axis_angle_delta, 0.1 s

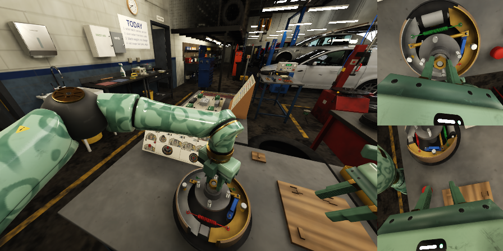R 325 -341 1069, 20 53 -82, 94 -35 0, 44. L 415 -82 1026, 1 -1 -100, -72 -69 0, 29. Base. Head 0 31. Camera 159 0 1392, 86 0 -51, 0 -100 0

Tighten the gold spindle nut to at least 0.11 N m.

right position: 0.0 -0.1 0.0; rotation: 0.63 -0.53 0.57 0.2
left position: -0.1 -0.1 0.1; rotation: 0.03 0.06 -1.00 0.9; gripper: 4.2
base: 0.0 0.0 0.0
